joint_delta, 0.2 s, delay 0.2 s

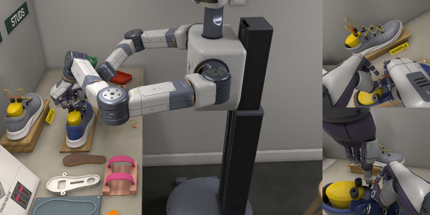R joints 75 32 -88 104 22 -57 111, 633 -1 104, 29 52 -81, 96 -20 21, 0, tips 17 37 105, 19 53 108, 7 45 62, -10 43 56, -22 42 51. L joints 89 19 -84 83 63 -82 73, 632 19 140, -15 -11 -98, -98 -12 17, 4, tips 15 -33 124, 15 -61 126, 6 -43 74, -10 -40 66, -22 -39 59. Torso joints 627. Base. Camera 272 1180 870, -2 -84 -54, -100 3 -1

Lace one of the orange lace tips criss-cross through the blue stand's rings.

R469532514487484632527501t502509496i502492495m500500500r500500500l501499501 L498500484505496511507499t500501500i500500499m500500500r500500500l500499500
